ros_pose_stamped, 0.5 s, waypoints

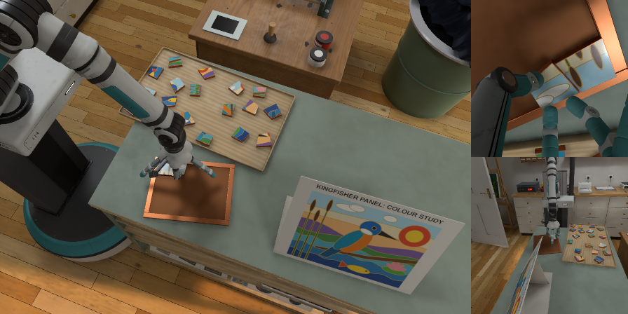R 550 70 36, 0 0 -100, -36 93 0, 35, tips 0 -24 148, 112 -36 129, 15 24 148, -13 20 148, -112 -36 129. Base. Camera 847 -332 1113, -12 42 -90, 94 35 4
pose: {position: {x: 0.5497, y: 0.0701, z: 0.0361}, orientation: {x: -0.185, y: 0.983, z: -0.002, w: 0.001}}
gripper: {position: 0.0346}
thumb: {thumb_x: 0.0000, thumb_y: -0.0237, thumb_z: 0.1484}
index: {index_x: 0.1121, index_y: -0.0360, index_z: 0.1295}
middle: {middle_x: 0.0155, middle_y: 0.0236, middle_z: 0.1475}
ring: {ring_x: -0.0132, ring_y: 0.0200, ring_z: 0.1485}
little: {little_x: -0.1120, little_y: -0.0361, little_z: 0.1293}
base: {forward: 0.0000, left: 0.0000, turn_left: 0.000}

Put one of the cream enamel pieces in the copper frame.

pose: {position: {x: 0.5473, y: 0.0749, z: 0.0331}, orientation: {x: -0.192, y: 0.981, z: -0.001, w: 0.000}}
gripper: {position: 0.0209}
thumb: {thumb_x: 0.0000, thumb_y: -0.0200, thumb_z: 0.1438}
index: {index_x: 0.1120, index_y: -0.0359, index_z: 0.1295}
middle: {middle_x: 0.0163, middle_y: 0.0177, middle_z: 0.1451}
ring: {ring_x: -0.0133, ring_y: 0.0164, ring_z: 0.1461}
base: {forward: 0.0001, left: -0.0001, turn_left: 0.000}
